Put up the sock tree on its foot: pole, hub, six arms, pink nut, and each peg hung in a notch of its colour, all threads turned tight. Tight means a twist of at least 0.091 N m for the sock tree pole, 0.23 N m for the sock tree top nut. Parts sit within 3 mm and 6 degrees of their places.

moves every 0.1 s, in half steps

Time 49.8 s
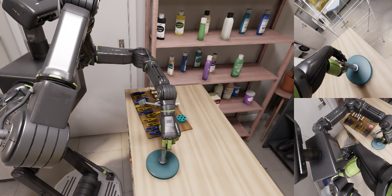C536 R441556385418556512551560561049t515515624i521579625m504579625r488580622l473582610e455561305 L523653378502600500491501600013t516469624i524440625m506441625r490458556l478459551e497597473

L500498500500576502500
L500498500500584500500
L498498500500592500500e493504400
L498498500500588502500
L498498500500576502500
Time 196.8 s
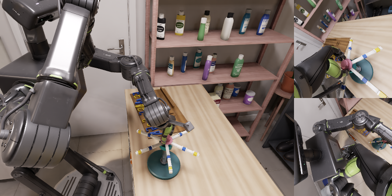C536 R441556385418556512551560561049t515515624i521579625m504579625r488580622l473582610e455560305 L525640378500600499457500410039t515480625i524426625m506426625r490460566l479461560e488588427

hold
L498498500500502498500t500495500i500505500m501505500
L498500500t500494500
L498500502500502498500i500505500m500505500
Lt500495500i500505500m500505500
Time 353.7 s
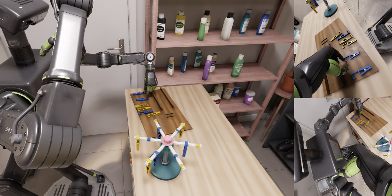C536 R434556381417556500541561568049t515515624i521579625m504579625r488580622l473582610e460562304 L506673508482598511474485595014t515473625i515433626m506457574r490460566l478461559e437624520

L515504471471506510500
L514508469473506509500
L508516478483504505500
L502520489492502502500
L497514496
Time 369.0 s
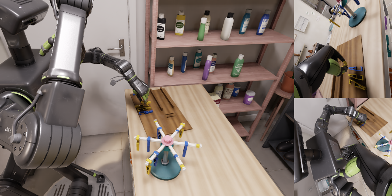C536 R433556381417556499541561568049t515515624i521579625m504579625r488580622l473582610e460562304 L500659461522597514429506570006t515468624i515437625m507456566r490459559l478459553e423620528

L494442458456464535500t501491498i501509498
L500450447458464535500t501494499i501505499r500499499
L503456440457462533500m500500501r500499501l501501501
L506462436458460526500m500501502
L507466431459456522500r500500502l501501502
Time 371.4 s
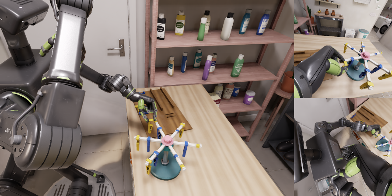C536 R434556381417556500541560568049t515515624i521579625m504579625r488580622l473582610e460562304 L509641405525570433406501467007t515468625i516437626m507456566r490458559l479460553e445648490

L498500502501500496500
L501502504502498491500
L503502504502498491500
L503502504503498493500
L509500506501498496500
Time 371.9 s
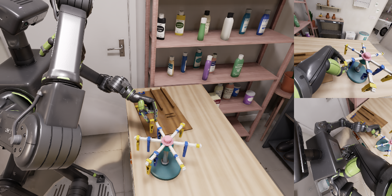C536 R434556381417556500541560568049t515515624i521579625m504579625r488580622l473582610e460562304 L510642406529570434406507466007t515468625i516437626m507456566r490458559l479460553e444649490

L516498507
L520496508e508488509
L518498509
L509500504
L500504502
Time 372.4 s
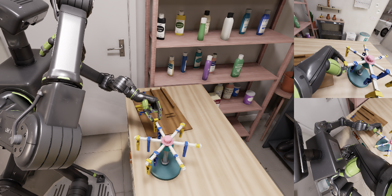C536 R434556381417556500541560568049t515515624i521579625m504579625r488580622l473582610e460562304 L515642408530569435406508465007t515468625i516437626m507456566r490458559l479460553e445647492

L498510500
L496516501
L496510501
L498502500
hold
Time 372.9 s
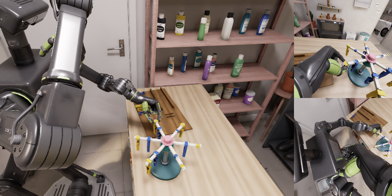C536 R434556381417556500541560568049t515515624i521579625m504579625r488580622l473582610e460562304 L514645408530569434407508465007t515468625i516437626m507456566r490458559l479460553e443648492

hold
L493498497500496498500
L491498496500494498500
L493498497500496500500
L498498500
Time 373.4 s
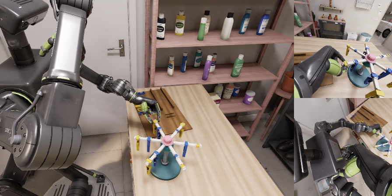C536 R434556381417556500541560568049t515515624i521579625m504579625r488580622l473582610e460562304 L514645407533569435408509463007t515468625i516437626m507456566r490458559l479460553e443649490

hold
hold
Lt502494498i500506498r500500501
hold
Lt501496499i500505499
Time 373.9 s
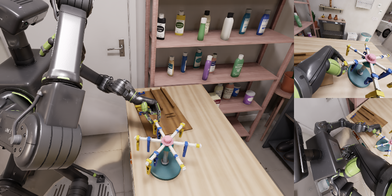C536 R434556381417556500541560568049t515515624i521579625m504579625r488580622l473582610e460562304 L514645407532569435408508463007t516468624i515437626m507456566r490458559l479460553e443649491

Lt500499500i501502500r500500499
Lt499501500i501499500r500500499
Lt499503500i500497500
Lt500505500i500495500
Lt500505500i499496500m500501503r500501503l500500502
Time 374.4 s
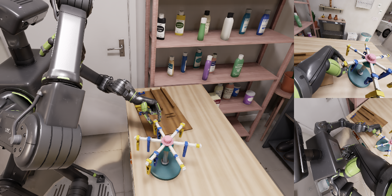C536 R434556381417556500541560568049t515515624i521579625m504579625r488580622l473582610e460562304 L514645407532569435408508463013t515472625i516433626m507456566r490458559l479460553e443649491

Lt500503500i499498500m500502504r500501505
Lm499500506
Li500501500r500501504l500500502
Lm500499504r500500502
L498496500r500500502l500500502
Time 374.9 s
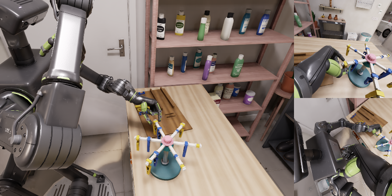C536 R434556381417556500541560568049t515515624i521579625m504579625r488580622l473582610e460562304 L514645407532569435408508463015t515474625i515432626m506457573r490460565l478460557e443649491

L498482502502498500500t500499500l500500502
L496470511502496502500
L493468538505488503500
L491476567509476506500l500501501
L489496590509468513500l501501501e496486529
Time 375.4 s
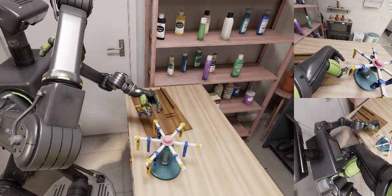C536 R434556381417556500541560568049t515515624i521579625m504579625r488580622l473582610e460562304 L513639418538574444413507451014t515473625i515432626m507457574r490460566l478460559e445647492

L487516602507464517500e485490536
L486526605505460524500e480494532
L486530605503458528500e484494523
L490532604505458534500e492492520
L489532602504458540500e501488514
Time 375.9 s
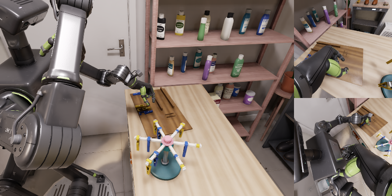C536 R434556381417556500541560568049t515515624i521579625m504579625r488580622l473582610e460562304 L510648448534586461438489422014t515473625i515432626m507457574r490460566l479461559e440645500

L491530602507460546500e512474518
L493532599510462549500e526424552
L493532599514464552500e535378575
L492530604517464556500e534372561
L490530604517464556500e533388534
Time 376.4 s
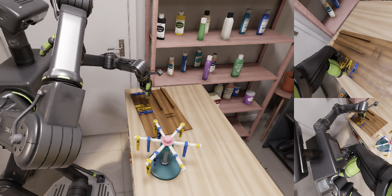C536 R434556381417556500541561568049t515515624i521579625m504579625r488580622l473582610e460562304 L507659477499598479479480404014t515473625i515432626m507457574r490460566l479461559e446622514

L491530602519464553500e535408512
L491532600520464551500e535430493
L491534600518466550500e539448478
L489534602515468544500e539474470
L489536602512470538500e534496465
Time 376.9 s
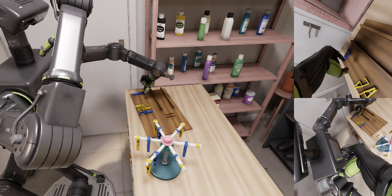C536 R434556381417556500541560568049t515515624i521579625m504579625r488580622l473582610e460562304 L504668506459590488518495402014t515473625i515432626m507457574r490460566l479461559e456605512

L487538592504474532500e533506461
L489536580501478524500e536516452
L492534553501486514500
L494530524501494506500
L495518507
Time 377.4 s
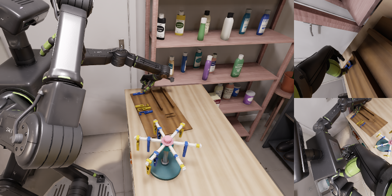C536 R434556381417556500541561568049t515515624i521579625m504579625r488580622l473582610e460562305 L502677521447582481532499405014t515473625i515432626m507457574r490460566l479461559e463609502

hold
hold
hold
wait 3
L497498496
hold
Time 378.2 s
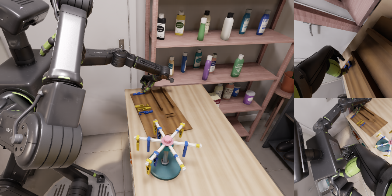C536 R434556381417556500541561568049t515515624i521579625m504579625r488580622l473582610e460562304 L502678521447583482532500405014t515473625i515432626m507457574r490460566l479461559e463610501

L497496496
hold
hold
L502508500500502502500
L504516499
